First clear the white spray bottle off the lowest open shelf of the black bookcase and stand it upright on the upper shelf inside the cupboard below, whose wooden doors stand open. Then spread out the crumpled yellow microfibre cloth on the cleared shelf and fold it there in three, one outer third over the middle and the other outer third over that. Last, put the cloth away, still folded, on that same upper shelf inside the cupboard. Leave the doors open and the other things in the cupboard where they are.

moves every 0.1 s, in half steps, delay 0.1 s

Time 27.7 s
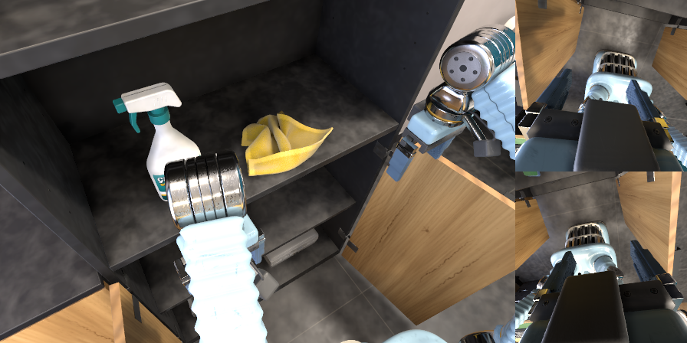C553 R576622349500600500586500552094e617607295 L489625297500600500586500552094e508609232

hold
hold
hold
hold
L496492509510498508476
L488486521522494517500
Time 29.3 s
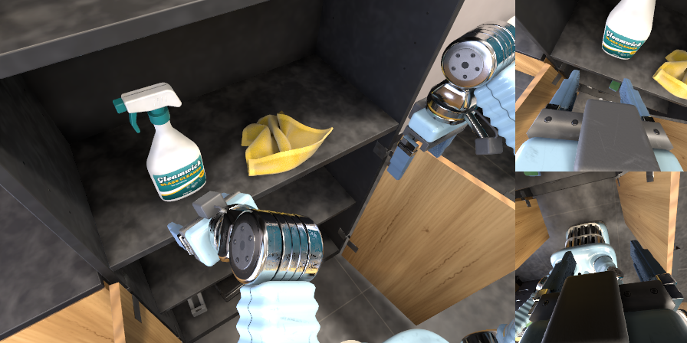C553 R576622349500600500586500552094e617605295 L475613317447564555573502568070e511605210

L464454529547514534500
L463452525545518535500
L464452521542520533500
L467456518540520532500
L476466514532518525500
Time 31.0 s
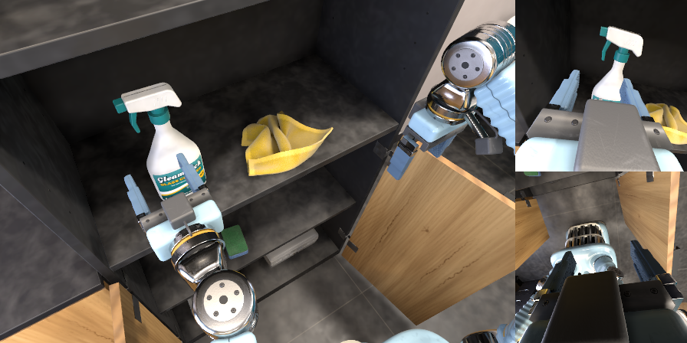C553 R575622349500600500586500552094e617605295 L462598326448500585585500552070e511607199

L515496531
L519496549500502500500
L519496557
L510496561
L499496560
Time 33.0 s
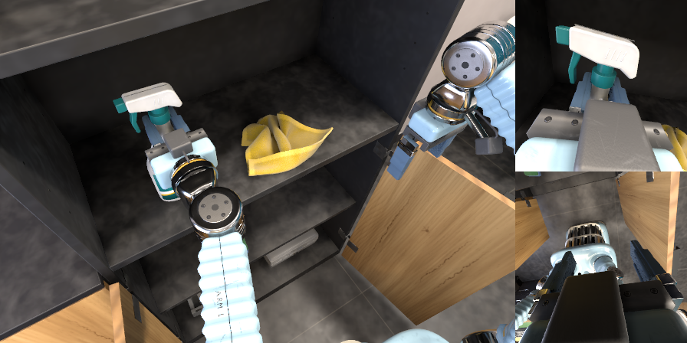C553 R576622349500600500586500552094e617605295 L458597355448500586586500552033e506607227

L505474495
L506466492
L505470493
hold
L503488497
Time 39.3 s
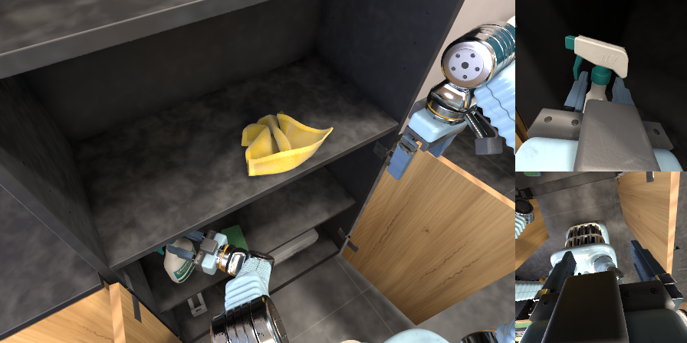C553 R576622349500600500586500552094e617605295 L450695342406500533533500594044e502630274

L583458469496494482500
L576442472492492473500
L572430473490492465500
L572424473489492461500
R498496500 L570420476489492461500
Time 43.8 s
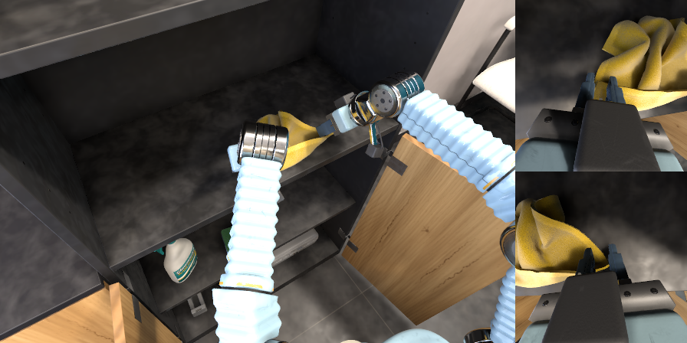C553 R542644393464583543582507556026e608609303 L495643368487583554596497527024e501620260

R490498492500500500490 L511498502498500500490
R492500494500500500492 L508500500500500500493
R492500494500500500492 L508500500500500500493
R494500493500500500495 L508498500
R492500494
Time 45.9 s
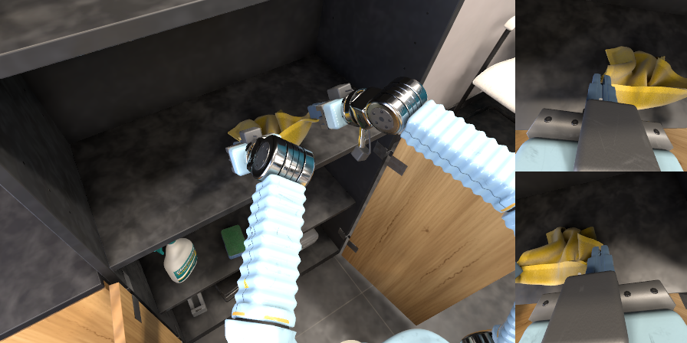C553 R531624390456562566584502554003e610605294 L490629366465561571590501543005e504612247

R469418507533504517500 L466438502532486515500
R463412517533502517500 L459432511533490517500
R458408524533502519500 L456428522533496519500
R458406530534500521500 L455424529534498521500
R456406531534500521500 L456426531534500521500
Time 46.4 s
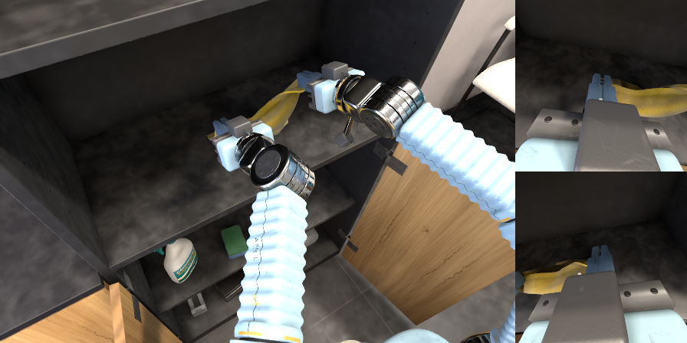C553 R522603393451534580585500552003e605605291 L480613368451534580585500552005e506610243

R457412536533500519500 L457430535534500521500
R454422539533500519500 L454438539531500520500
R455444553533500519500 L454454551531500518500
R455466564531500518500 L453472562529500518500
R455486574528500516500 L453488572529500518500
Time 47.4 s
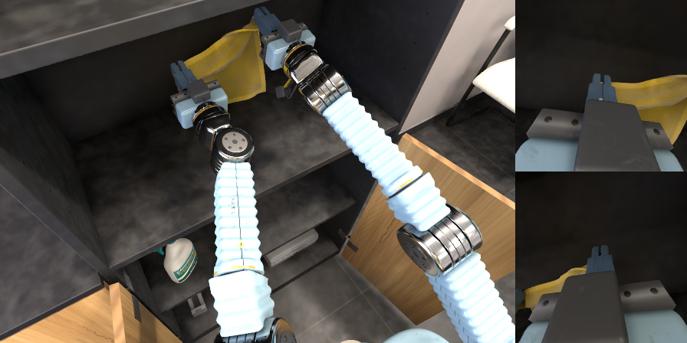C553 R500586419448483584585500552003e577626312 L459600394449483584585500552005e502624266

R526578461471502482500 L520568469471500482500e496478464
R532578450466502479500 L522564462467498481500
R533574445466500479500 L524552460467498481500
R536570441465500479500 L527546457466500479500
R537566438466500479500 L527540457466500479500
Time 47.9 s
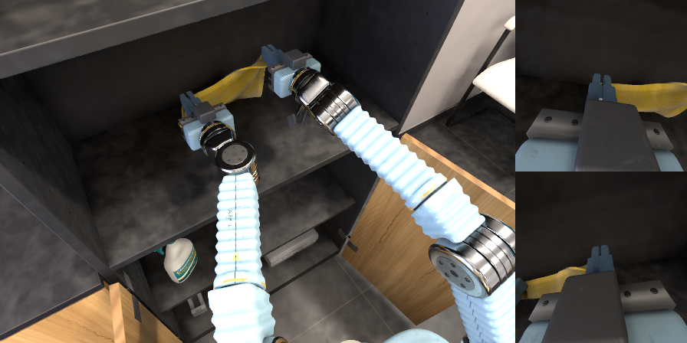C553 R505605411448509585585500552003e585615300 L462617387448509585585500553005e501619258

R539562436466500479500 L527540457466500479500
R539562438466500479500 L527540457466500479500
R539560438467500481500 L529540454467500481500
R537560438467500481500 L529538454469500480500
R537556438469500482500 L529538456469500482500
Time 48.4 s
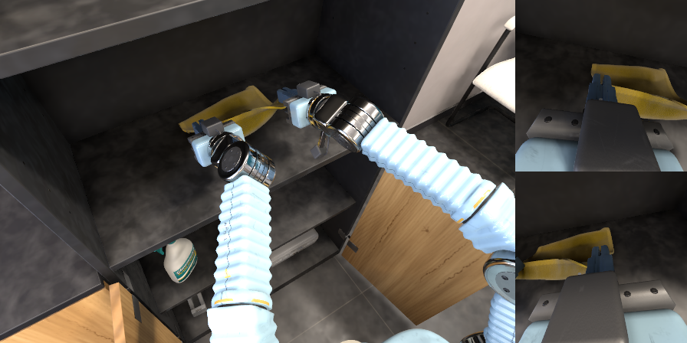C553 R515622395453541578585500552003e598607293 L469627376452542577585500553005e501616252

R538554440471500482500 L527538457471500482500
R538552440471500482500 L529536456472500484500
R536550443474500483500 L527534457474500483500
R535546447476502485500 L524530460476500485500
R528534459481502488500 L517522467481500488500
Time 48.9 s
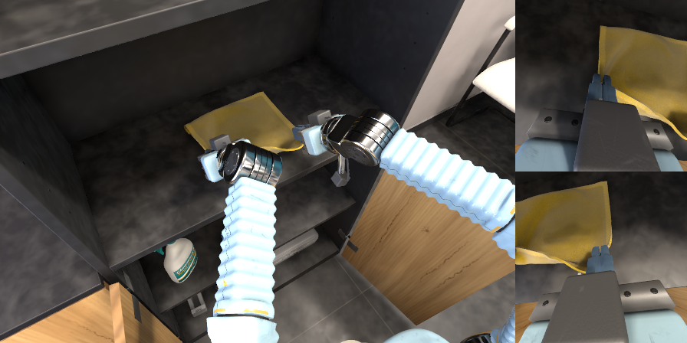C553 R524636380460566564585500553003e607604290 L476638366461566564585500552005e501615250

R518520471486500493532 L512514479488500492530
R511508487 L506506488
R508498498498500498500 L498498492498500498500
R509494502 L495492495
R509492504 L493492495
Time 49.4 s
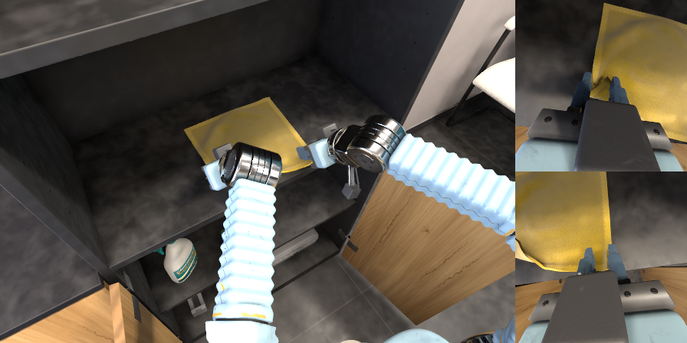C553 R528641374465574557585500552032e611604290 L478641361465574557585500552035e500614249

L495494495
R504492501 L497492495
R505488497 L504482489
R509480494e501500494 L510470479
R512470489 L516456470
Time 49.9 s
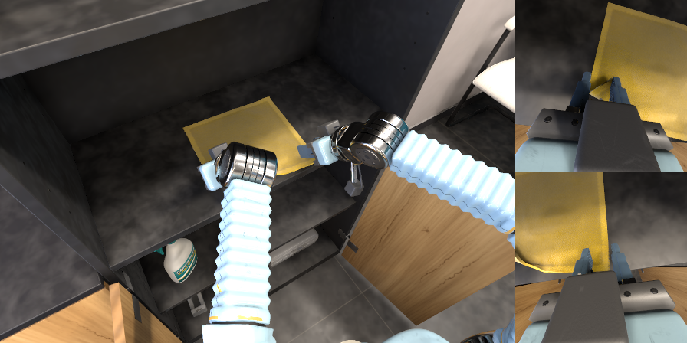C553 R530640375465574557585500552035e611604290 L477640359465574557585500552035e500614248

R513464487500500500505 L520448461500500500505
R515462484 L526450453500500502500
R516462480502500502500 L531460446502500502500
R517464476 L533472439502500502500
R517468476505500503500 L535482439502500502500
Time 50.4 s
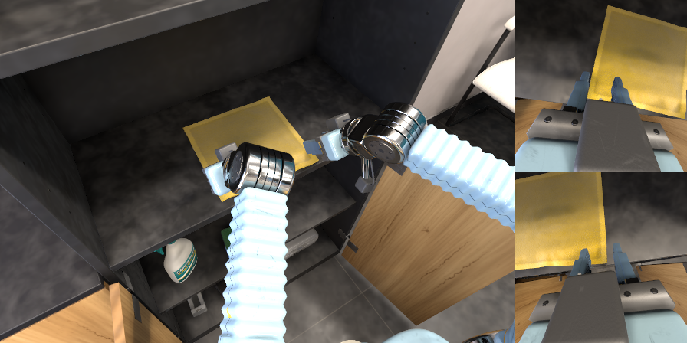C553 R533632372465574558585500552040e615603288 L482629349465574558585500552040e503610239

R514476478 L530490450502500502500
R509482484 L521494466502500502500
L511496483
R502494498 L505496493
hold
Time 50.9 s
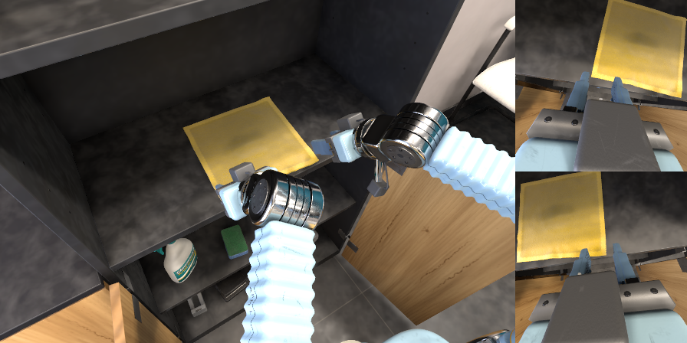C553 R535627367464572559585500553040e620603287 L488627339464572560585500552040e507607227

hold
hold
hold
R502496498
R503494495
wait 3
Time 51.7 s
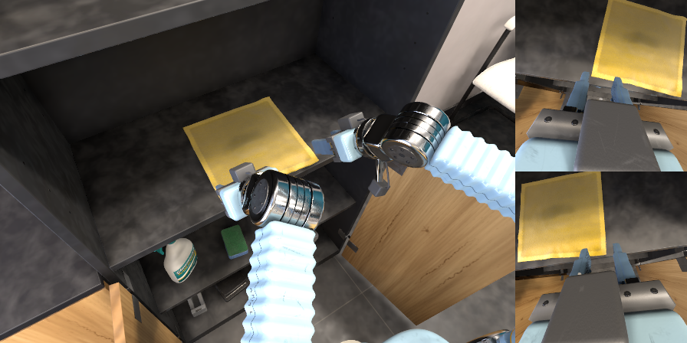C553 R536627367464572559585500552040e620603287 L489627339464572559585500552040e507607227

R499508506507500505500 L493506506507502503500
R495518513513502511500 L483518514515506505500
R492528520518500516500 L472528521522512507500
R491534525523500519500 L467532524527514510500
R491538525523500519500 L467538524527514510500
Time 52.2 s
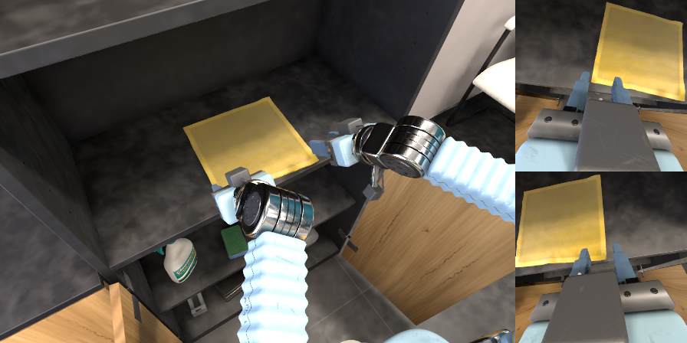C553 R535630370460565565585501552040e624603287 L485631342464565567587498548040e506606223

R492540518518500516500 L472540521524512507500
R494540510513498511500 L483540514517508504500
R497536503508498506500 L493534506511506504500
R500526500 L498526500
R502518500500500500484 L500516500502500500484
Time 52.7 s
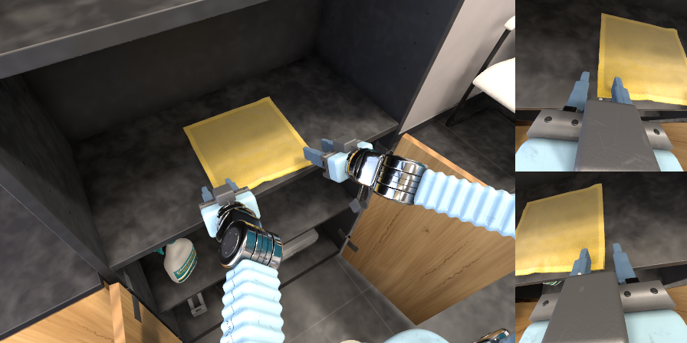C553 R533641374452550572585504553040e626602286 L479641346467550580592496540040e506607220

R500508498 L504508501
R495502495 L509502502
R495500495 L509500502498500500500
R492500494500500500490 L509500504
R492500494500500500490e485498489 L509500502498500500470
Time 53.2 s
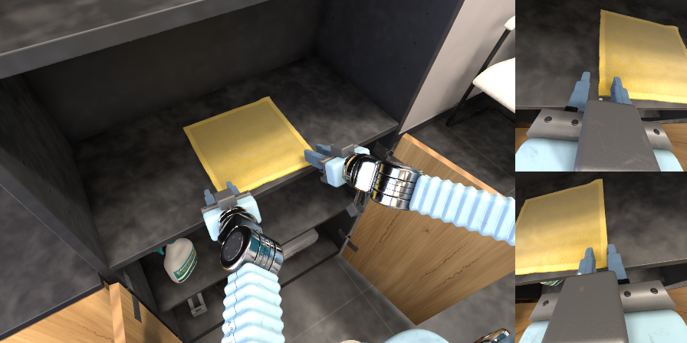C553 R532643374452549572585505553023e624602285 L480643347468549581592495540031e506607220

R495502495500502498493e486498491 L509500502
R495502495500500498493e488498494 L507500503
R497502497e491500498 L505500503
R497502495500500500495e493500497 L507502503
R495502495
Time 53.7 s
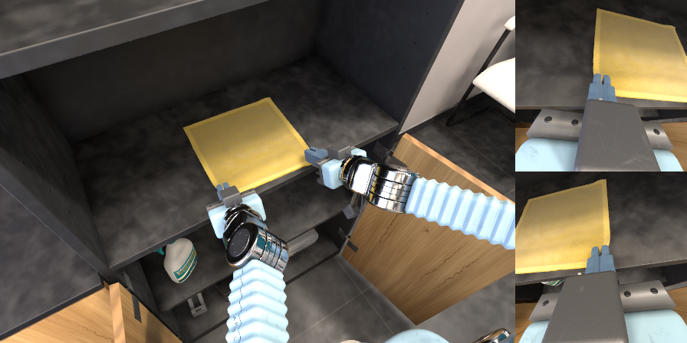C553 R530643373452549573585505553004e622602283 L482643348468550581592495540003e505607221

L504500501
R497502497 L504500501
hold
hold
hold
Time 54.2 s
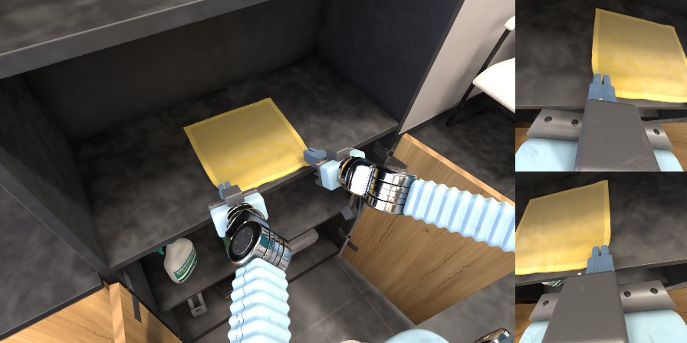C553 R529643372452549573585505553003e621602283 L483643348468550581592495540003e506607221

R508496482500502498500 L511494483498498502500
R517488465499506496500 L519488465498494502500
R527478447501508494500 L527478447497492505500
R532468441501510494500 L530470442495490503500
R527462455494508491500 L524460453490492500500
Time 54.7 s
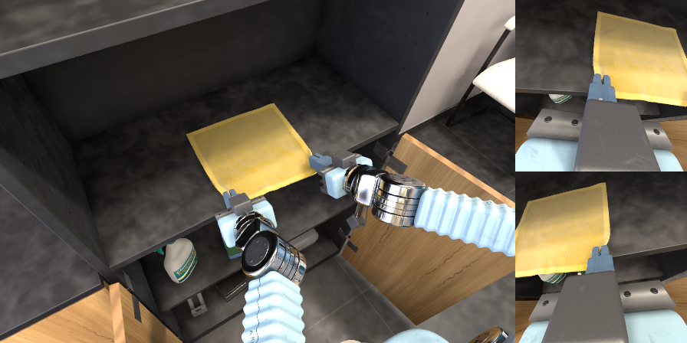C553 R533640364457550575587502549002e630602283 L488640339463550578590498544003e510605214

R519456473485508487500 L514456472483494496500
R504456501476504483500 L498454500473496490500
R493458522469502482500 L486458522468498485500
R479470544470500484500 L477472542467500483500
R471484554472500486500 L471486554470500484500
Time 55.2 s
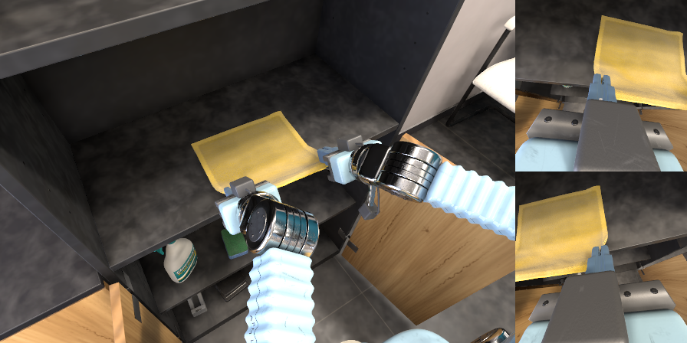C553 R534631364466567566589500546002e624602282 L487631339465567565588500547003e508606220

R468502559475500487500 L469504560475500487500
R469518560477500489500 L467516561477500489500
R470532558482498492500 L470530556482498492500e478544603
R475536553486500493500 L474536549486498493500e484544590
R482528539489500496500 L480530537490500494500
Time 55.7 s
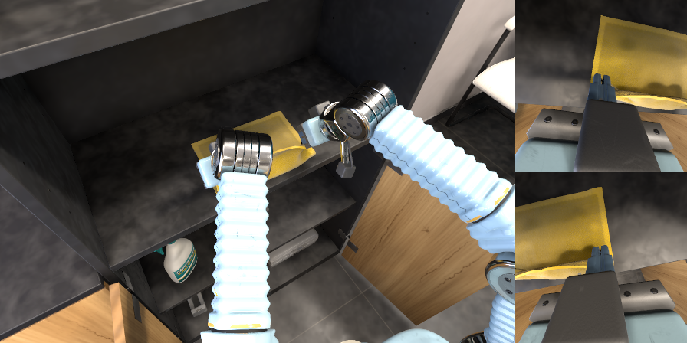C553 R526635379474582550589500546002e598608293 L480635354474583549589500547003e501614248

R489520525493500497532 L485518526493500497532
R499506515 L490506510
R506500509 L490500502
R510494508500500500500 L489496496
R512494508 L487496497
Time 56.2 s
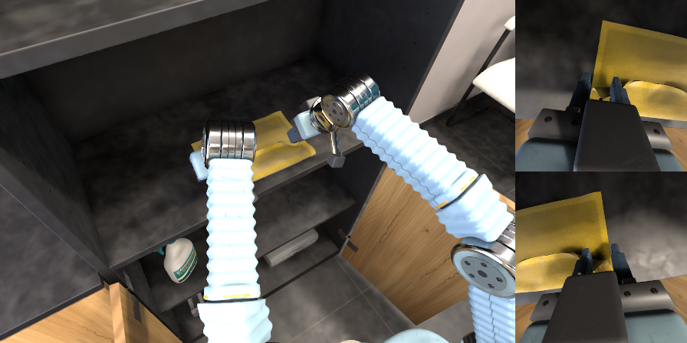C553 R525639384476585547589500546034e591613300 L476639358476586546588500547035e500620259

R510496508 L489496496
R507494505500500500505 L493492497500500500505
R503480505505500503500 L494480501504500501500
R500466508507500505500 L493466506509500504500
R497450513512502506500 L494452510512500506500
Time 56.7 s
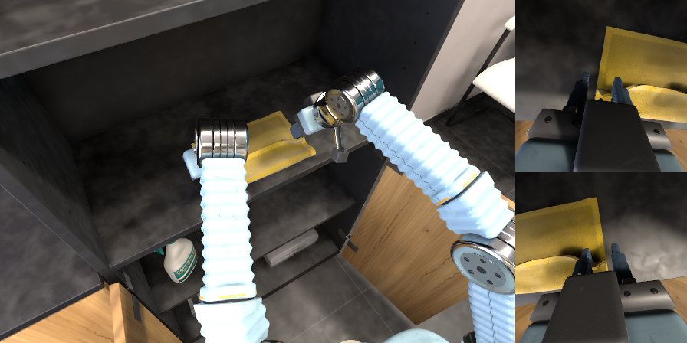C553 R526636386475584548588500547034e591613301 L473637359475585547588500547040e500620259

R495446515512502506500 L492444512512500508500
R496454511512500506500 L494454510512500506500
R497468507 L497466507509500504500
R498480502505500503500 L498482502505500503500
hold
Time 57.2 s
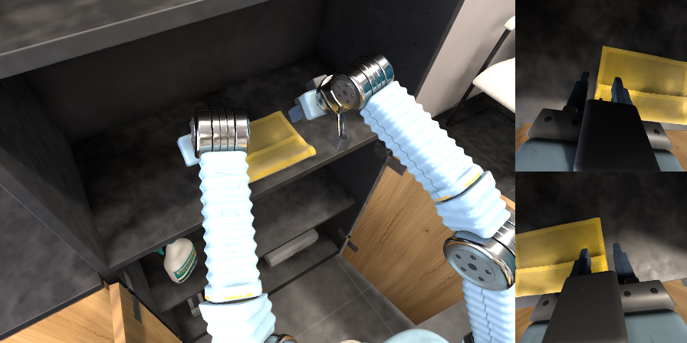C553 R525626389472579554589500546039e589614303 L471626361472579554589500547040e502620261

hold
L502496498
hold
R498504509500498502500 L496502509502500500500
R490514527503496503500 L488512527506502501500
R477528550506494507500 L476526549511504502500
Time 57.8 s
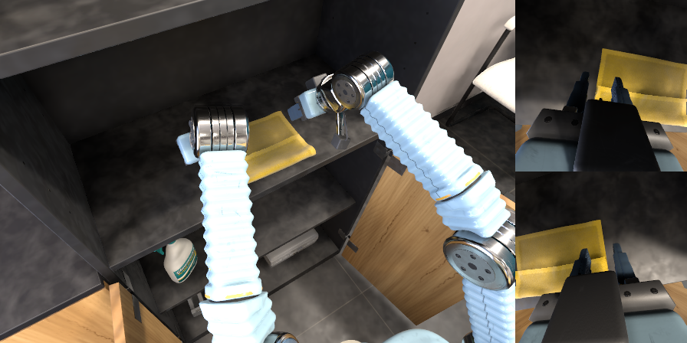C553 R524627391470578555588501547039e589614303 L471627362472578555589499546040e502621262

R467536569509492510500 L465534563515504501500
R466540575509492512500 L465540570516504500500
R469542571507494513500 L468544565516504500500
R475542553506494509500 L474540549513502501500
R485540532505496505500 L484538530509502502500
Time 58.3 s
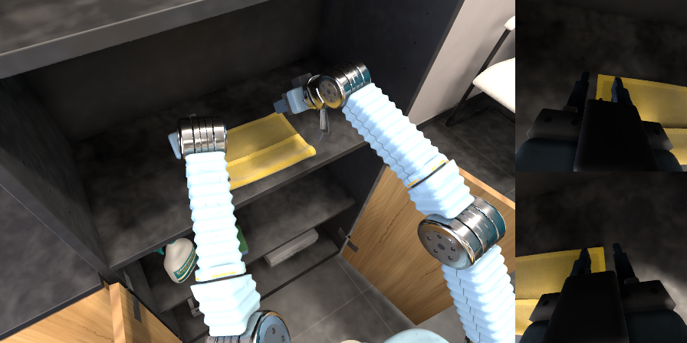C553 R516637408461572557585505552039e585622313 L462637378473571565590494543040e499628270

R493532514503498503500 L493530514
R498520502 L498522502
R500510498500500502484 L502512500500500500484
R497502495 L506502501
R494500493 L511498502
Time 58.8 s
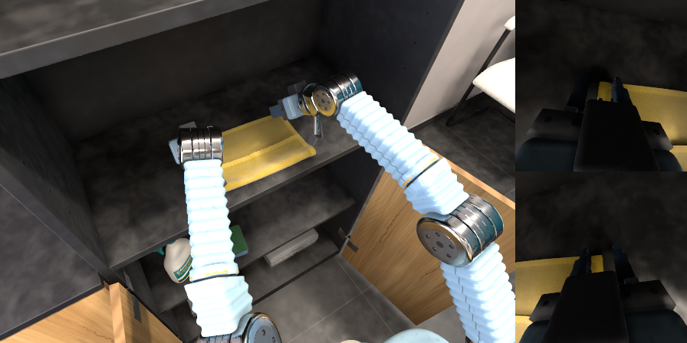C553 R514644411458570558584506553032e586623315 L461644381473569567590494542033e496630269

R495500495 L509498502
R495500495500500498476 L509498502500500500476
R492500494 L511498504
R495500495 L509500502
R495502495 L507500503
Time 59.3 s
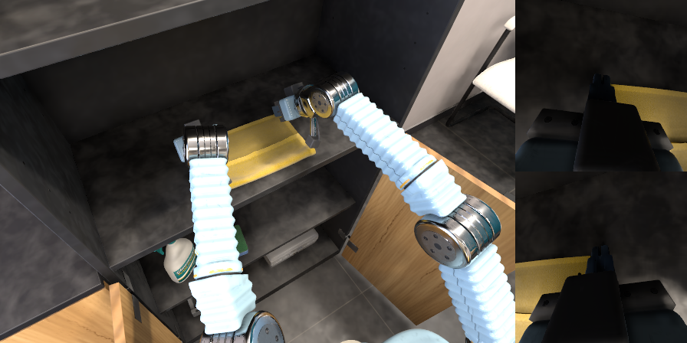C553 R512644409459570558584506553003e585623314 L463643383473569567590494542003e497630270

R495502495 L507500503
R495502495 L509500502
R495502495
L506500501
hold
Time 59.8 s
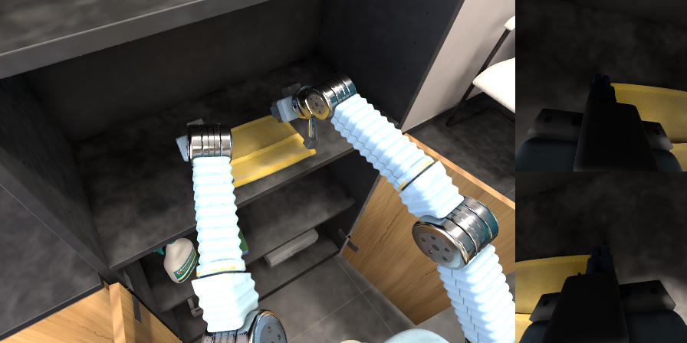C553 R511644409459570558585506553003e584623314 L464643383473569567590494542003e497630270

hold
hold
R502486491506502501500 L505486493503498505500
R507468484513506501500 L509468486507494511500
R515450474519508504500 L515450474511492514500
R521442466521508503500 L519442465513492513500
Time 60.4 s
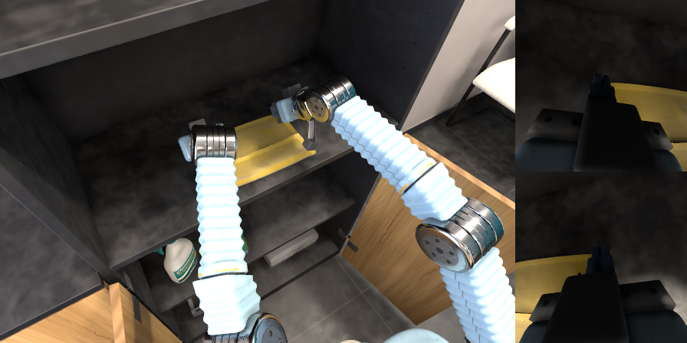C553 R511641407460568561585504552003e584621311 L465641382469567568590496544003e498627267

R527446457519506504500e527454428 L522446454513494511500
R532456450515504505500 L525456447510496510500e504456429
R535472445513502505500 L528472442510498508500e503462423
R534486441511502504500 L531486440510500506500
R534502441509500504500 L533502439509500504500
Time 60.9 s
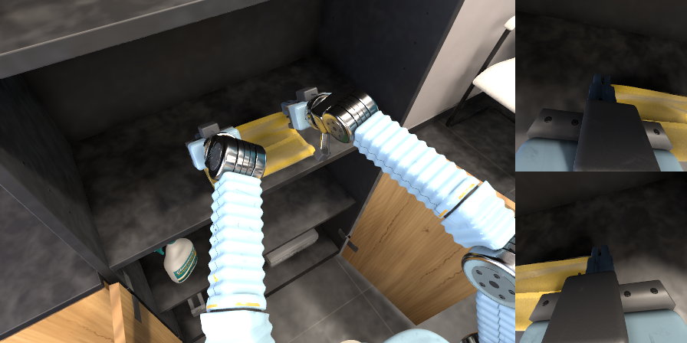C553 R518630397460556573588500548003e593609293 L470630371460556573588500548003e501615250

R534514441507500505500 L531514440507500505500
R534522443507500505500 L530522442507500505500
R531522448507500503500 L529522446507500503500
R524518460504502501500 L522518460504500501500
R517510474502502502532 L514512472502500502532
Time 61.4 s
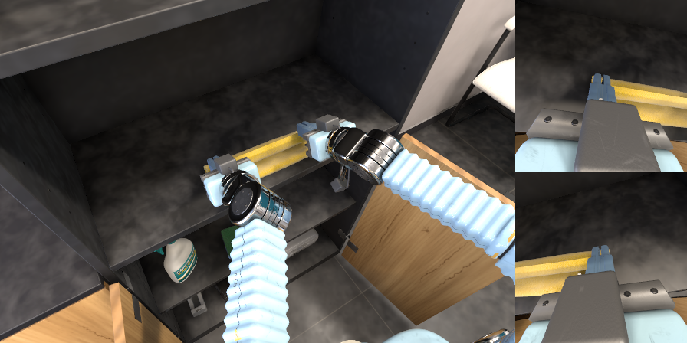C553 R526634382458548576587500549003e605603278 L478634356458548577588500548003e505608231

R513502487 L504504483
R513498495502500500500 L499496486
R514496499 L493496487
R516494500 L491496488
R515494501 L493494489
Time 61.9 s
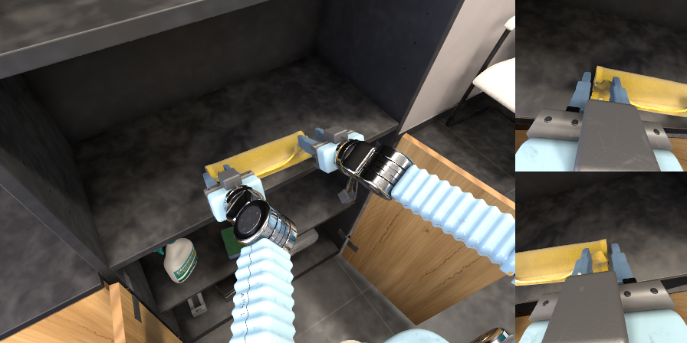C553 R530636379458547578588500548035e607602273 L479635352458547578588500548035e506607226

R512494499498500500500 L496492491498500500500
R509484494491500496500 L500482490491500496500
R508472488483500489510 L506470488484500491510
R510462481474500485500 L512464483474498485500
R511464477467500483500 L516464480467500483500
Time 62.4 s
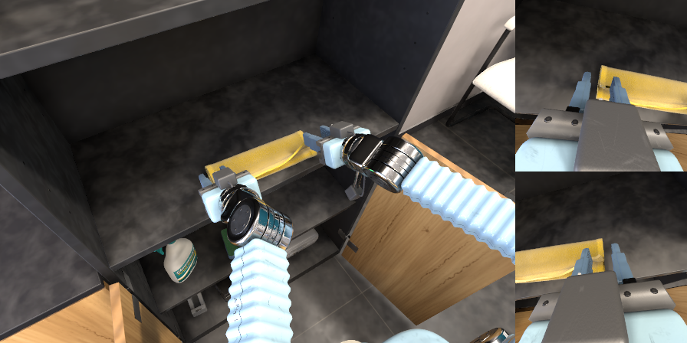C553 R532633378459553575588499548037e611602276 L478632349459552575588500548037e506607225

R509470475465500481500 L520470481465500481500
R505478476467500483500 L519478483467500483500
R504486481474500485500 L515486486474500485500
R503490485481500490500 L510490490481500490500
L507494494
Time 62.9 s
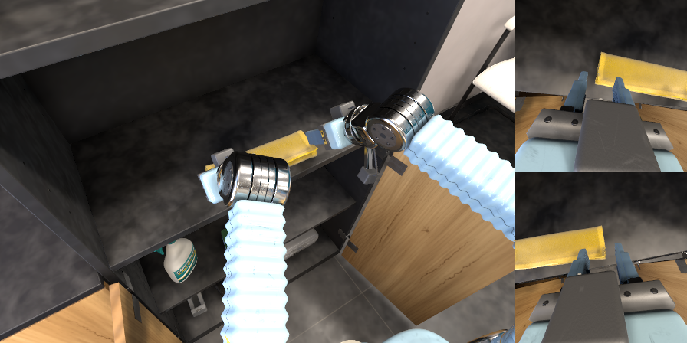C553 R534627373469576558588500548045e606604284 L482626345469576557588500548045e505609236

R501496496 L503496497
hold
hold
hold
R495508513495498503500 L491508514501504496500
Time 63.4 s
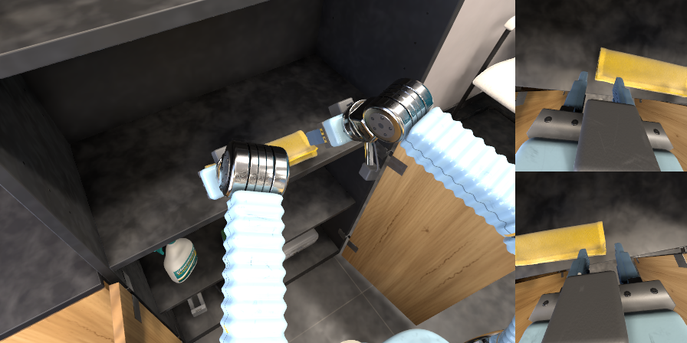C553 R534626372471579554588500548045e604604285 L483626344470579554588500548045e505609238

R486520528492494508500 L482520531502510489500
R477536542488492511500 L474534547502514483500
R475540545487490513500 L473540551502516481500
R480542539488492511500 L477544542503514485500
R487542525492494508500 L484542528502510491500
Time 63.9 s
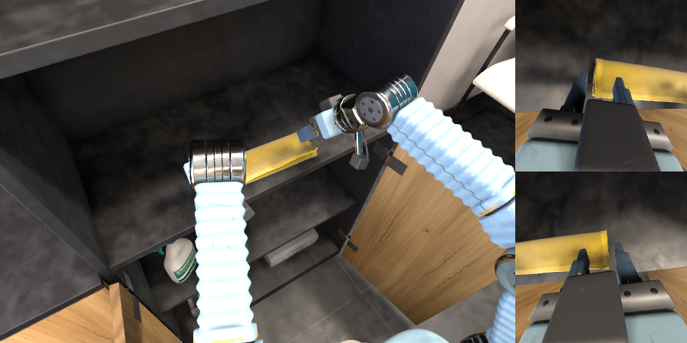C553 R529634381462581545584511552045e601607293 L477634354485581557591489539045e500614245

R494538510 L492538512501506496500
R501532504 L499534504502502498500
R500524500 L502526500
R500516498500500502482 L503514497500500500482
R497506495 L506506499
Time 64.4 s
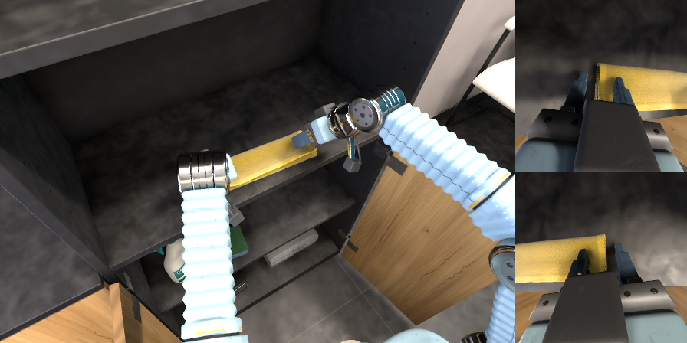C553 R528643383459581542583514554045e601608296 L475643357490580559592485536045e496616246

R494500493500500500500 L509500502
R494500493 L509500502
R494500493500500498490 L511500504500500500473
R492498494500500500490 L513498503
R493500495500500500491 L509500504
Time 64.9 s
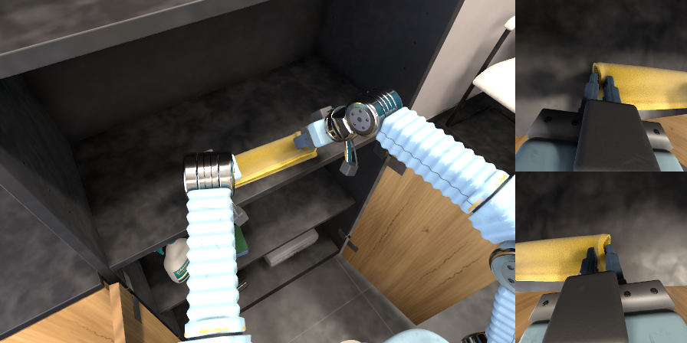C553 R526643382459581542583515554017e601608296 L478643357490580559592485535007e497615246

R492500494500500500491 L509502502
R495500495500500498495 L509502502
R495500495500500498495 L509500502
R495500495500500500495 L509502502
R497500497500500500495 L509502502
